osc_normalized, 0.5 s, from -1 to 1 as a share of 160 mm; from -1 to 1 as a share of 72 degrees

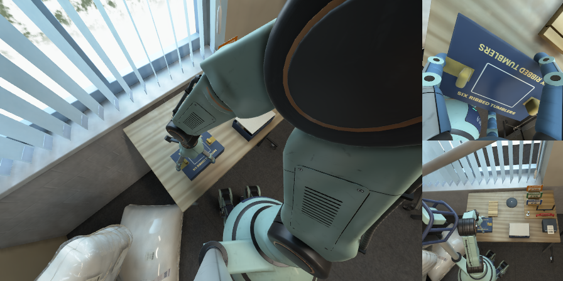R 237 264 105, -1 -1 -100, 63 -78 0, 142, tips 0 -86 143, 74 41 144, -75 41 144. Base. Camera 35 206 690, 42 -3 -91, -7 -100 0

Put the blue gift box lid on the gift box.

[0.333, -0.422, 0.292, 0.002, -0.001, -0.006, -0.97, 0.000, 0.000, 0.000, -0.011, 0.006, -0.001, 0.000, 0.000, 0.000, 0.000, 0.000, 0.000]
